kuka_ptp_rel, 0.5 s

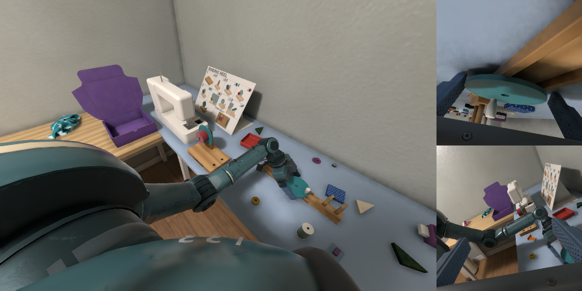R joints 6 44 28 118 -52 81 -28, 363 -256 354, 24 97 -7, 93 -25 -27, 110. L joints 38 -3 -22 60 52 -79 112, 543 -47 16, 2 -70 -71, 100 4 0, 110. Torso joints 383. Base. Head 32 43. Camera 100 44 536, 62 39 -68, 53 -85 0

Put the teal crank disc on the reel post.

L: PTP_REL {A1 0.01, A2 -0.02, A3 -0.03, A4 -0.02, A5 -0.05, A6 0.07, A7 0.00}
L: GRIP(70.0)
